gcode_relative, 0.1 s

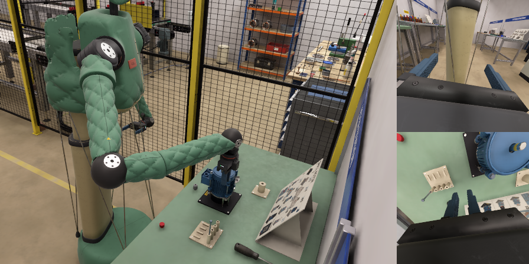R 667 -348 221, 0 0 -100, 39 92 0, 21. L -27 353 -4, -38 -92 4, -92 37 -10, 110. Base. Camera 656 -1449 1036, -10 88 -47, 99 15 7

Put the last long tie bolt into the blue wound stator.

T1 G91 G1 X-2.7 Y-14.2 Z-3.0 A0.0 B0.0 C7.9 S20.8
